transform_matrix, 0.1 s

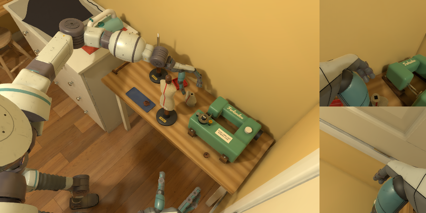R 641 -82 1023, 50 86 12, 86 -50 1, 119, tips 21 -14 152, 30 130 154, 6 130 155. L 797 453 885, 24 -55 -80, -91 -41 0, 78, tips 21 -8 153, 33 -107 155, 9 -107 154. Base. Camera 544 -291 1930, 6 52 -85, 99 -10 0
right matrix: -0.068 0.863 0.500 0.641 -0.100 -0.505 0.857 -0.082 0.993 0.008 0.121 1.023; gripper: 0.119; thumb: 0.021 -0.014 0.152; index: 0.030 0.130 0.154; middle: 0.006 0.130 0.155
left matrix: 0.330 -0.912 0.244 0.797 -0.730 -0.410 -0.546 0.453 0.598 0.002 -0.801 0.885; gripper: 0.078; thumb: 0.021 -0.008 0.153; index: 0.033 -0.107 0.155; middle: 0.009 -0.107 0.154
base: 0.000 0.000 0.000

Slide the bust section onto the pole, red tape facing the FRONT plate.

right matrix: -0.068 0.863 0.500 0.641 -0.100 -0.505 0.857 -0.082 0.993 0.008 0.121 1.022
left matrix: 0.330 -0.912 0.244 0.797 -0.725 -0.410 -0.553 0.453 0.604 0.006 -0.797 0.879; gripper: 0.076; thumb: 0.021 -0.010 0.153; index: 0.033 -0.106 0.155; middle: 0.009 -0.105 0.154
